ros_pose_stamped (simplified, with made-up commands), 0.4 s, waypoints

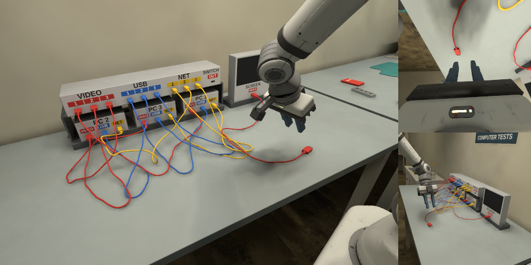R 361 -153 101, -7 -52 -85, 99 -14 0, 29. Camera 141 381 412, 65 -55 -53, -67 -74 -5
pose: {position: {x: 0.3606, y: -0.1525, z: 0.1011}, orientation: {x: 0.727, y: 0.630, z: -0.205, w: 0.179}}
gripper: {position: 0.0288}

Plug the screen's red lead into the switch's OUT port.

pose: {position: {x: 0.3378, y: -0.1657, z: 0.0700}, orientation: {x: 0.756, y: 0.594, z: -0.218, w: 0.170}}
